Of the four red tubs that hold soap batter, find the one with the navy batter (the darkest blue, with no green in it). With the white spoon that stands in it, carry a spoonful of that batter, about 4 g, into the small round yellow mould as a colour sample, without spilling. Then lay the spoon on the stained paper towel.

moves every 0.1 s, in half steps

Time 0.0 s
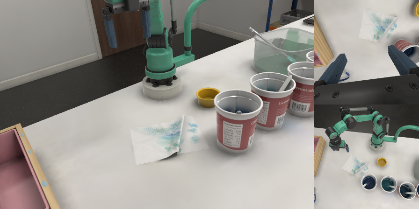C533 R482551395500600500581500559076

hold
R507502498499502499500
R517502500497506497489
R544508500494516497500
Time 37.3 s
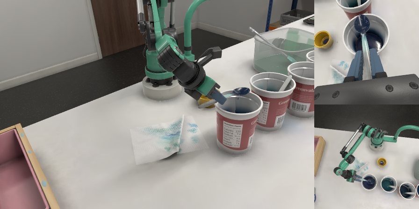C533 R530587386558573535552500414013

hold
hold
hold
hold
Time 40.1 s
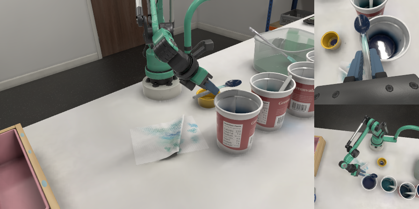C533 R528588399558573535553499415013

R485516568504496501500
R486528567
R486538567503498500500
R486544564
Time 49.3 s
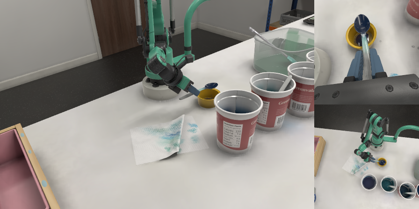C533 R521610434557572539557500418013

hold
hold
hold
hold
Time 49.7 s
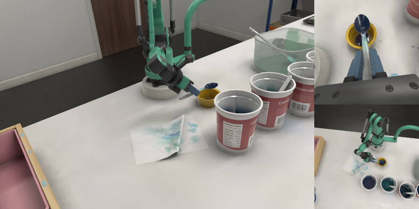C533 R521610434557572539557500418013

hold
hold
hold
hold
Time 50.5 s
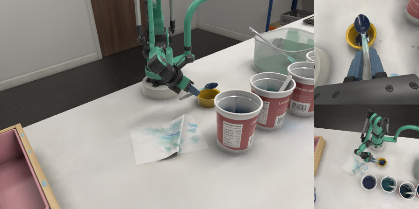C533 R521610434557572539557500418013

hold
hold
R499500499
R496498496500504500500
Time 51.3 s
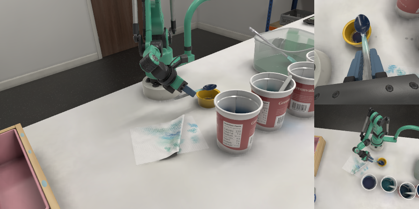C533 R517609431562572531545500411013

R461496463500530500500
R451496450499526501500
R442496445499518504500
R436498439496502513500
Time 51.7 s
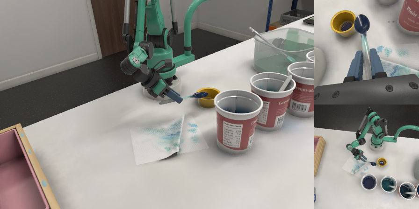C533 R506608420565573520530500405013

R432502435494486521500
R436508439489472526500
R442518445487462529500
R454526456486460523500
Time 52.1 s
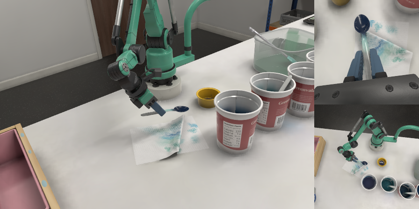C533 R493610408545585526550500413013

R467524466489462517500
R477516475492468512500
R484510482495476509500
R490506490497486503500
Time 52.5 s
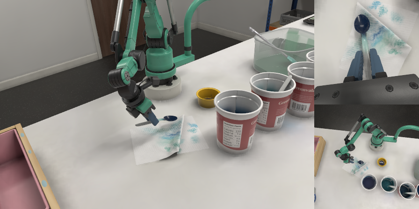C533 R488613403533590529566500425013

R496502496499492501500
hold
hold
R500502500501500499506
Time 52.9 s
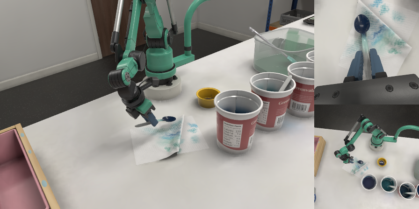C533 R488614402531590530569500427013

R500506500
R500512500
R500518500
R500524500
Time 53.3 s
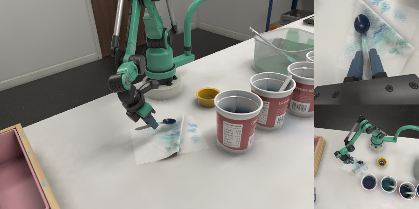C533 R488617402532590531569500427013

R499528499
R497528497
R496526496
R494524494
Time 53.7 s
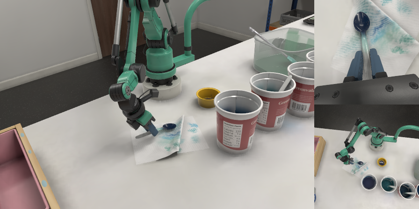C533 R487622402532590531569500427013

R496518496
R499510499499500501506
hold
R500502500
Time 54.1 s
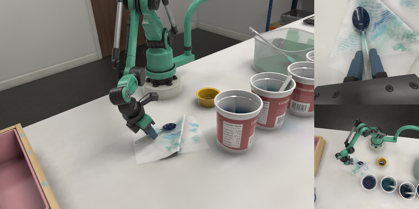C533 R487624401532590530569500427013

hold
hold
hold
hold
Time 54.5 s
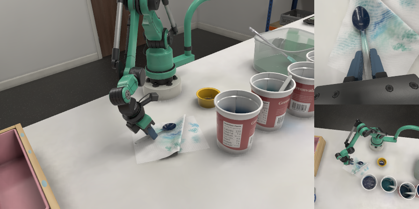C533 R487624401532590530569500427013

hold
hold
hold
hold
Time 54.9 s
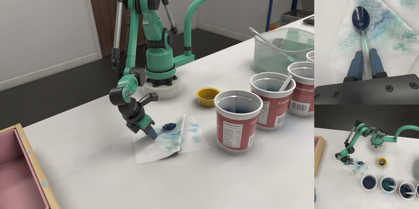C533 R487624401532590530569500427013

hold
hold
hold
R500500500500500500519
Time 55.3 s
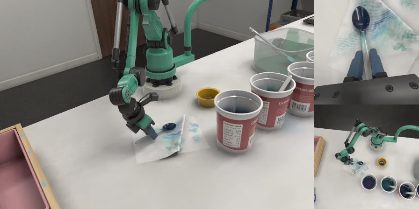C533 R487624401532590530569500427013

hold
hold
hold
hold
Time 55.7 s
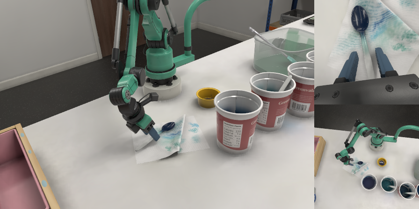C533 R487624401532590530569500427032

hold
R500498500500500500506
R499490499
R497476497500500500523
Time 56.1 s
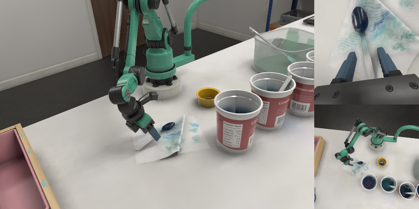C533 R486623401532590530569500427048

R494452494
R491428492500500500517
R491410492
R491404492
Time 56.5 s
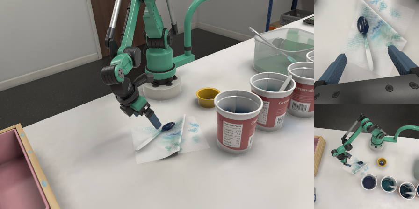C533 R485607400532590530569500427076

R493416496
R494434497
R497462497
hold
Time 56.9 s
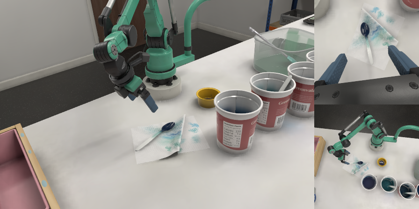C533 R484595399532590530569500427076

hold
hold
hold
hold
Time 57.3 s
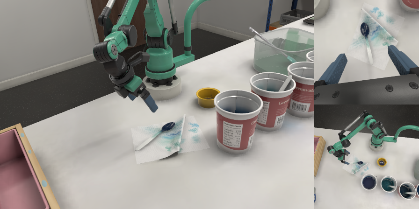C533 R484595399532590530569500427076

hold
hold
hold
hold
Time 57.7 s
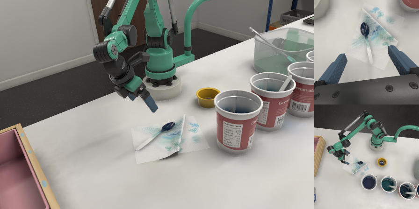C533 R484595399532590530569500427076

hold
hold
hold
hold
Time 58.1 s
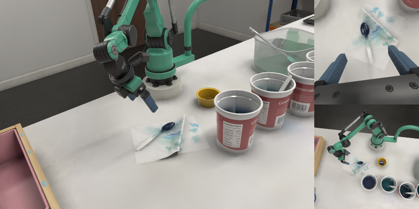C533 R484595399532590530569500427076

hold
hold
hold
hold
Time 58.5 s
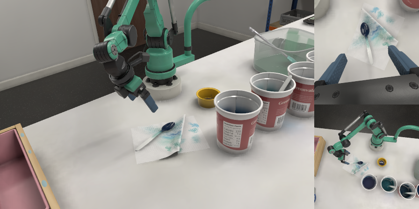C533 R484595399532590530569500427076

done
